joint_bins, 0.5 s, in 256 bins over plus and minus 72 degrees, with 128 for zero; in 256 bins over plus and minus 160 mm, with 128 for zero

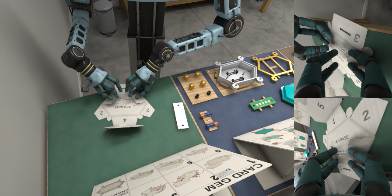R joints -25 13 -2 115 53 -70 105, 338 -117 36, 24 67 -70, -17 -68 -71, 23, tips 19 -20 131, 19 19 131, -19 20 131, -19 -20 131. L joints 2 30 -63 113 -2 -41 10, 325 -41 31, 46 -56 -68, -25 66 -71, 24, tips 19 20 131, 19 -20 131, -19 -20 131, -19 20 131. Torso joints 851. Base. Camera 778 33 654, -57 -1 -82, -4 100 2

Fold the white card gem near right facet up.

124 127 127 127 128 136 119 56 128 128 128 128 129 129 128 128 128 128 128 128 128 128 128 128 128 128 128 74 128 128 128 128 128 128 128 128 128 128 128 128 128 128 128 128
